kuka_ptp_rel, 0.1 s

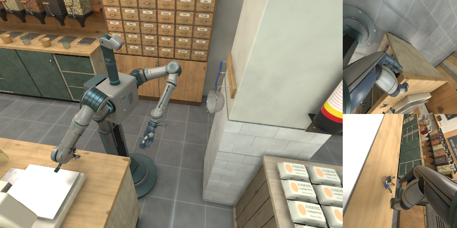R joints 148 16 -84 135 16 -70 111, -2 -403 947, 7 48 -87, -98 20 3, 27, tips 16 15 122, 16 79 123, 6 36 85, -9 31 77, -18 32 69. L joints 114 22 50 126 -7 1 100, 333 -169 933, -7 -100 0, 1 0 100, 41, tips 15 -19 122, 21 -75 123, 4 -75 123, -13 -76 120, -27 -78 107. Torso joints 792. Camera 784 -766 1897, -29 67 -68, 91 42 2

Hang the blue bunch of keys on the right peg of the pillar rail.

R: PTP_REL {A1 -0.21, A2 0.81, A3 -1.02, A4 0.04, A5 0.02, A6 1.69, A7 -0.04}
R: GRIP(39.6)
L: PTP_REL {A1 0.02, A2 -0.10, A3 0.01, A4 -0.03, A5 0.03, A6 0.04, A7 0.03}
